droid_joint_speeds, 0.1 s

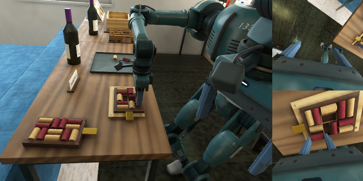R joints 90 20 -98 95 -91 82 92, 445 -31 874, 0 1 -100, -29 -96 -1, 44. L joints -32 133 34 87 126 -86 20, 467 361 1087, 0 0 -100, 0 -100 0, 110. Torso joints 351. Base. Camera 698 490 1302, -35 -75 -56, -93 37 8

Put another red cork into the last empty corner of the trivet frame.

[-0.08, -0.02, -0.05, -0.06, -0.07, -0.07, -0.03, 0.63, 0.00, 0.00, 0.00, 0.00, 0.00, 0.00, 0.00, 0.00, 0.000, 0.000, 0.000, 0.00]
